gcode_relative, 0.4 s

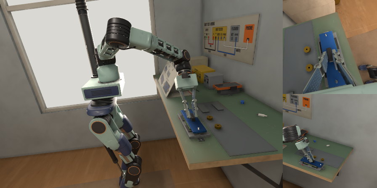R 439 -311 60, 0 -55 -83, -100 0 0, 17. Base. Camera 232 -957 436, -2 93 -36, 99 -3 -12

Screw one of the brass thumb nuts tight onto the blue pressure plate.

G91 G1 X0.1 Y0.2 Z1.7 A0.0 B0.0 C0.0 S27.5
